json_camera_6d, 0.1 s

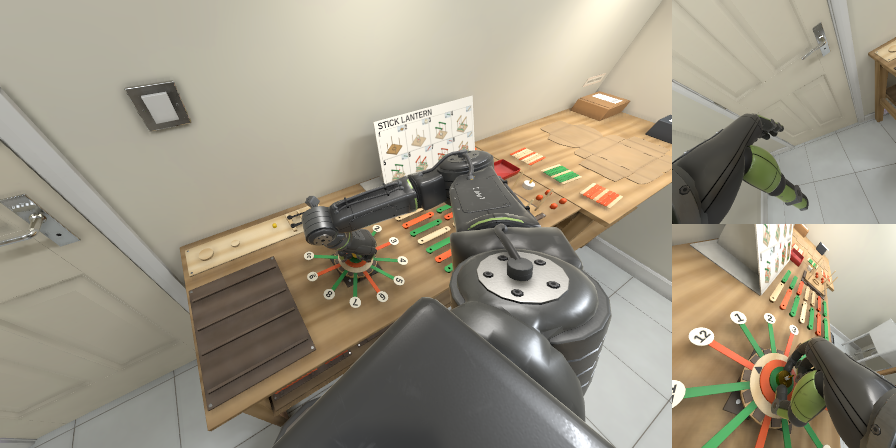R 56 91 691, 0 66 75, 92 -30 26, 11, tips 17 29 106, 18 65 108, 6 45 62, -10 42 56, -22 42 51. L -571 304 77, 0 67 74, 66 56 -51, 96, tips 15 12 123, 21 -106 124, 4 -106 125, -13 -107 122, -28 -104 102. Base. Head -41 48. Camera 606, 0 -67 -74
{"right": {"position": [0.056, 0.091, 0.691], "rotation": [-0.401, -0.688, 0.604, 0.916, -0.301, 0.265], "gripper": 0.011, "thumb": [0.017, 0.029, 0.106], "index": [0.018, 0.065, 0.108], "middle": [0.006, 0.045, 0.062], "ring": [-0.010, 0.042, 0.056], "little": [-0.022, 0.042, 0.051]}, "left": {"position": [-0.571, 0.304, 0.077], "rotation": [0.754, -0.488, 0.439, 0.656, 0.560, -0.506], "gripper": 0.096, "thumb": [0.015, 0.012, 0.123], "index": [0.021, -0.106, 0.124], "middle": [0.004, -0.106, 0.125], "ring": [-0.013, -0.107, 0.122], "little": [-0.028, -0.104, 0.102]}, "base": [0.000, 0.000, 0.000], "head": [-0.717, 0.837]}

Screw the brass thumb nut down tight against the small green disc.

{"right": {"position": [0.055, 0.092, 0.690], "rotation": [-0.316, -0.707, 0.633, 0.949, -0.236, 0.210], "gripper": 0.014, "thumb": [0.017, 0.026, 0.107], "index": [0.017, 0.067, 0.108], "middle": [0.006, 0.045, 0.062], "ring": [-0.011, 0.042, 0.056], "little": [-0.022, 0.042, 0.051]}, "left": {"position": [-0.571, 0.304, 0.078], "rotation": [0.754, -0.488, 0.439, 0.656, 0.559, -0.506], "gripper": 0.096, "thumb": [0.015, 0.012, 0.123], "index": [0.021, -0.106, 0.124], "middle": [0.004, -0.106, 0.125], "ring": [-0.013, -0.107, 0.122], "little": [-0.028, -0.104, 0.102]}, "base": [0.000, 0.000, 0.000], "head": [-0.716, 0.837]}
